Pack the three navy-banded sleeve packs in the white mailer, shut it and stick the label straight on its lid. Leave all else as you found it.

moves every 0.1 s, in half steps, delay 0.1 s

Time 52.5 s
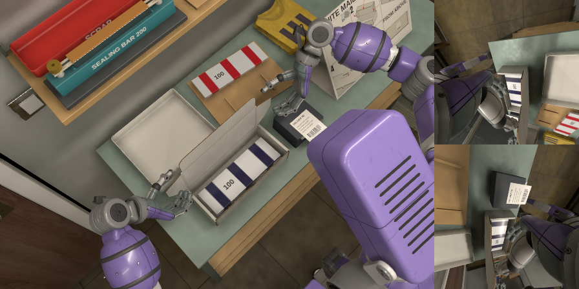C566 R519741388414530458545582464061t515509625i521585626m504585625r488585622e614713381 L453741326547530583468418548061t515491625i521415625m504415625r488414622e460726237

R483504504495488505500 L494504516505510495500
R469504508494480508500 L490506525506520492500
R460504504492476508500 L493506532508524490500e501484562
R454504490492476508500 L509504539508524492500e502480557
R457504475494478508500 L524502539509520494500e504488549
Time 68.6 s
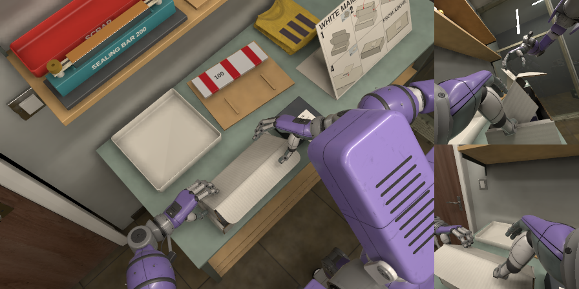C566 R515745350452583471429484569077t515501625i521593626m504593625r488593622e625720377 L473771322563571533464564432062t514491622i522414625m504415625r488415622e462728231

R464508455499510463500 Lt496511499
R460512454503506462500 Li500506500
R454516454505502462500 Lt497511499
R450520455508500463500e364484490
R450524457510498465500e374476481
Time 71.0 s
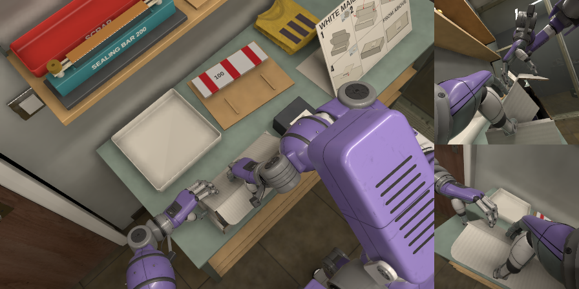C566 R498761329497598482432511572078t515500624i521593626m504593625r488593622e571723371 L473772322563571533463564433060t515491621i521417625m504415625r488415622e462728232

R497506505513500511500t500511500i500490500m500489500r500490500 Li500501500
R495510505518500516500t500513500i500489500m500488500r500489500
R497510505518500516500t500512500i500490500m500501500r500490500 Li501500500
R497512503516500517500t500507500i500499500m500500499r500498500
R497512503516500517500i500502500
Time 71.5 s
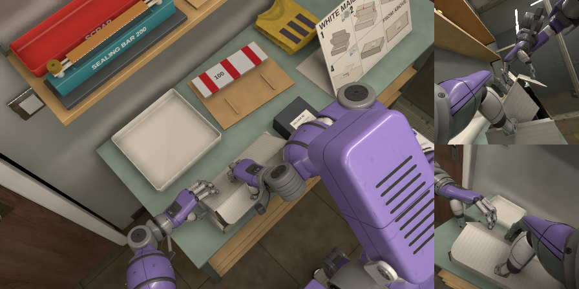C566 R497763330486599494431495572061t515507624i521581626m504586626r488581622e571725371 L473772322563571533463564433061t515491621i521416625m504415625r488415622e462729232

R497512505516500515500t500509500i500499500m500495500r500499499e500504498
R495512505516500515500t500508500
R493510506516500515500t500507500r500499500 Lt500512500
R493510506516500515500r500499500 Li500499500
R495508505511502510500
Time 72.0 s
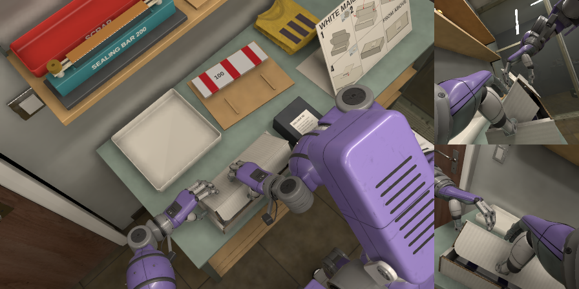C566 R496765331473596508433475570055t515511624i521580626m504582625r488580621e572727370 L473772322563571533463564433061t515491621i521416625m504415625r488415622e462729232

hold
R497504503502500501500
Rr500499500
Lt501512500
R498500500500500500500 L498500500500500500500
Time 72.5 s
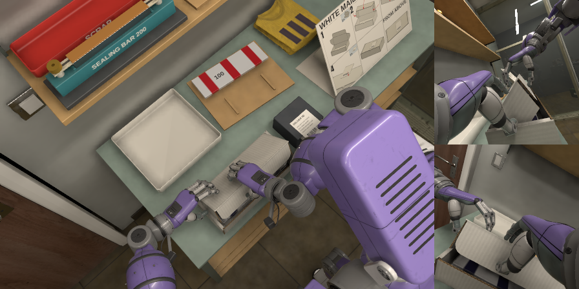C566 R496765332470595511434471569054t515512624i521580626m504582625r488579621e571727370 L473772322562571533463564433061t515491622i521415625m504415625r488415622e462728232

hold
Rr500499500
hold
hold
hold
R497508505505500503500 L500512498
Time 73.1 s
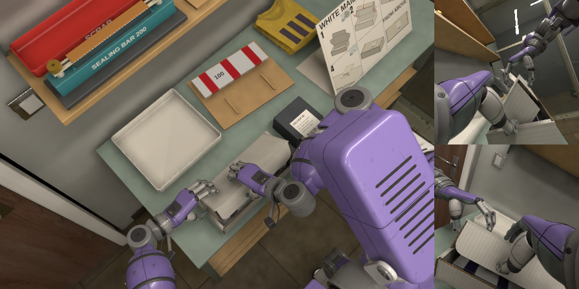C566 R496765332470595511434471569054t515512624i521580626m504582625r488578621e571727370 L473771322563571533462564433064t516494622i521415625m504415625r488415622e461728232

R498514507508502506500 L500518498t499509499
R499518504510502508500 L500518498498498499500
R502520500511500510500
R505522497511500510500
R507524494511500510500 L502512500500500500500
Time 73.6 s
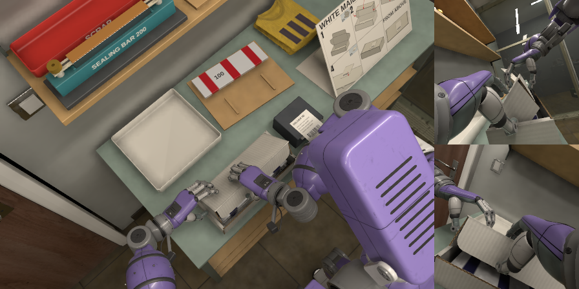C566 R496768331463591519437461567053t516512624i521580626m504582625r488579621e572730369 L473772322562571533463564432061t516491621i521415625m504415625r488415622e462729232

R505524495511502510500 Lt498512500
R505524495511502510500 Lt497512500
R505522497508500506500r500499500
R502516500505500503500t500507500i500495500m500496500
R500512502r500499500e498500499
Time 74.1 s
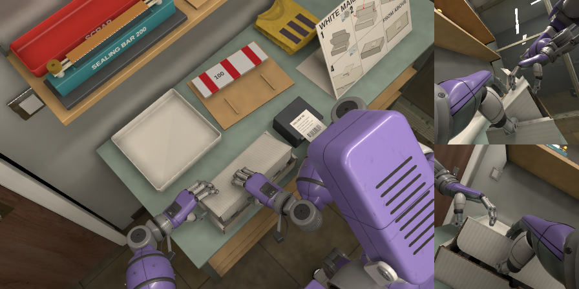C566 R497772330456586526440451563054t515512624i521581626m504582625r488580621e571734367 L473772322562571532463563432061t516491622i521415625m504415625r488415622e461728232

hold
Ri500496499 Lt497512499
Rt500508499
Rt500506500i500497500m500497500 Lt498508501i500503500m500503500r500503500
R500506502495500495500t500502500i500499500m500499500r500499500 Lt499498503i500509500m500508500r500508500
R504506501492500492500t500499500i500500501m500501500r500501500 L500510498t499493503i500512500m500512500r500512500
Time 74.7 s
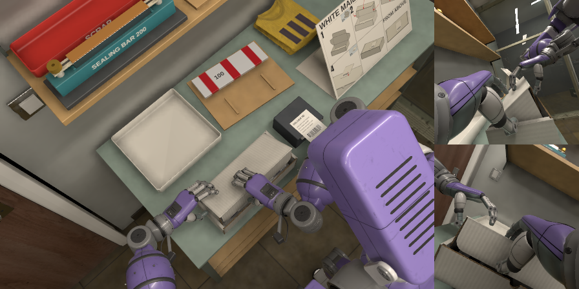C566 R498772330457587525440452564055t515511625i521580625m504582626r488581621e571734367 L472772322562571532463563432055t516488622i521419625m504418625r488418622e462728232

R506508501487500487500t500499500i500501500m500501500r500501500 L490502494i500512500m500512500r500512500
R511508502482500484500t499500500i500501500m500501500r500502500 L481488488502498500500t498494501i500512500m500512500r500512500
R512510499481500482500t499500500i500501500m500501500r500502500 L474464486503490505500t499492500i500512500m500512500r500512500
R517514492481500480500t500496500i499505500m500503500r500505500e508496506 L476448487503482514500t500490500i500511500m500511500r500511500
R519522487481502480500t500492500i499509500m499506500r499509500e504500501 L486446495504476517500t500489500i500506500m500506500r500506500
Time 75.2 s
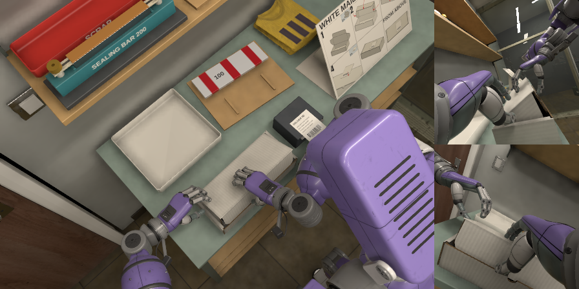C566 R500773329469594513434469569066t515508625i522587626m505590626r488587621e573733368 L468766319556574537464562431022t515476624i521438626m504438626r487438622e461724225

R517524486484502485500t500494500i499508500r499509500e504506499 L499452502505472519500t500489500i500503500m500503500r500503500
R516528488i499505499r499506500 L504466507505470521500t500493498i499506498m500504499
R514532490494500493500m498497500 L506482509505470521500t500499500i500501500m500501500
R509530494i500499500m498493500r500498500 L509496510505474521500t500498500i500501500m500501500
R505526497i501498500m498491500r500497500 L511504510504476517500t501486496i500506498m500503498
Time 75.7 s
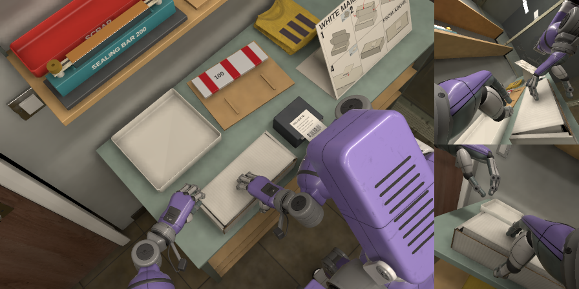C566 R504779325475597506433478570080t515502625i520595625m504600625r487595621e574735368 L467759321530580552471559425009t515466624i521443625m504442625r487441622e462717211

R503516497i501497501m499490501 L508510506505482513500t500499500i500499500m500499500
Ri500498500m499490501 L505508503504488509500
R502494500i500499500m499489501 L503506503t499506502
R505478505500500500500m499488501 Lt500502501
R509464520503502503500m500493500
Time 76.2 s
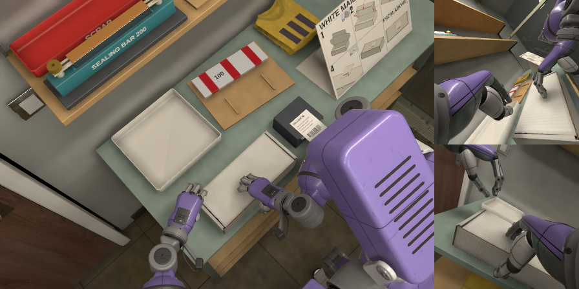C566 R504778326475597507433478571073t515502625i521592625m503588626r487593621e575735368 L468761323519581556474559424008t515465624i521442625m504442625r487441622e463717209

R515456536506502507500m501502500e523468525
R519456545511500510500m501505500
R520462547511500510500m501505500
R515472537508500508500
R511480526505500505500
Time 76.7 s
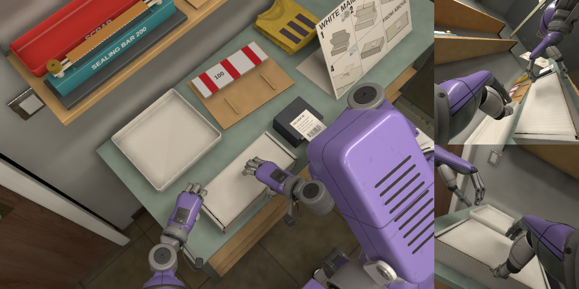C566 R508767336467594514435467569075t515502625i521592625m504591625r487593621e584728375 L468761323519581556474559424008t515465624i521442625m504441625r487441622e463717209

R505490513
hold
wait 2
Ri500501500
Rt500497500i501504500m500503500r500492500
Rt500492499i501507500m501507500r500472492
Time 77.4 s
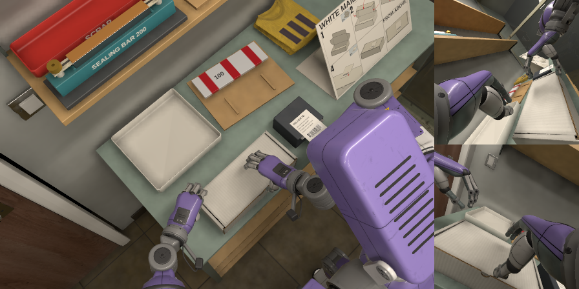C566 R509766338467593515436466568077t515501625i521593625m504592625r487591621e585727375 L468761323519581556474559424008t515465624i521442625m504441625r487441622e463717209

Rt500488499i502508500m502511500r502453470
Rt500490499i502509499m502511500r503461453
Rt500494499r503480457
hold
Ri500501500
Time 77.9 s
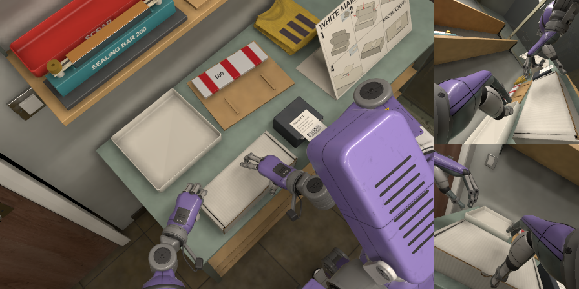C566 R509766338467593515436466569096t515488623i524605624m506606626r490541568e585727375 L468761323519581556474559424008t515465624i521442625m504441625r487441622e463717209

Rr500500498
R503500505505500503500t500506501i500492501m500495499
R507500513510500506500t500511502i500487501m500489500
R513500521516500506500t500512501m500488500e516494506
R520500530521500511500t500512500i500495498m500488500e525492508
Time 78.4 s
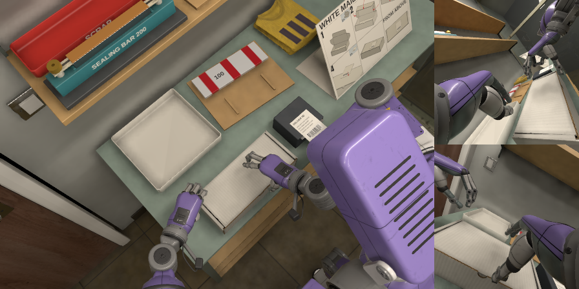C566 R510766341464591521437460566081t515498625i523592626m506596625r490540566e587727376 L468761323519581556474559424008t515465624i521442625m504441625r487441622e463717209

R528500538528500514500t500510500i500494499m500488500
R534500545532500515500t500511500i500489500m500488500
R541500550535500516500t500511500i500488500m500490500
R550502552533498519500t501509499i500496500m500497499r500500499
R560506551533498517500t500499500i500499500m500499500e588504499
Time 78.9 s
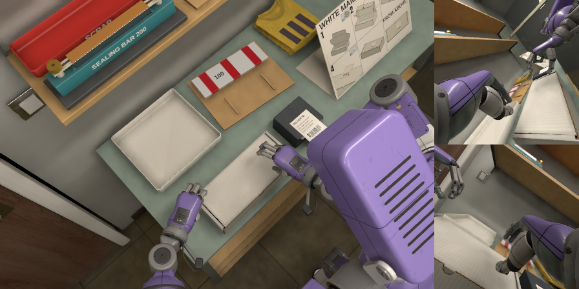C566 R519765354451575545444434550050t515515624i523580625m506579625r490541566e601726378 L468761323519581556474559424008t515465624i521442625m504441625r487441622e463717209

R572506550532500515500t500501500i500498500m500498500e599504492
R581508546526502514500t500512498i500492499m500493499r500500499e609502484
R586510541519502512500t500502500i500498500m500499500r500500501
R588510532514502505500r500500501
R591510525m500502501e600472472
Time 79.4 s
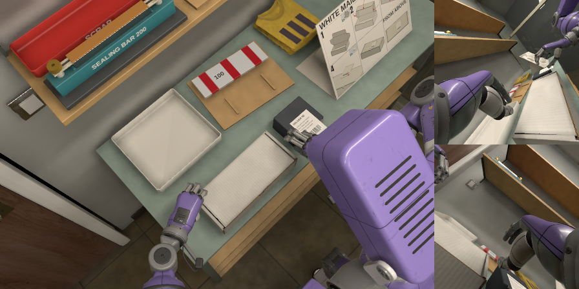C566 R541766366445558560452419535044t515518624i524577625m506577625r490540566e629724374 L468761323519581556474559424008t515465624i521442625m504441625r487441622e463717209

R586510516
R586510514
R569508512498502500500
R546506510 L500500500
R526506504
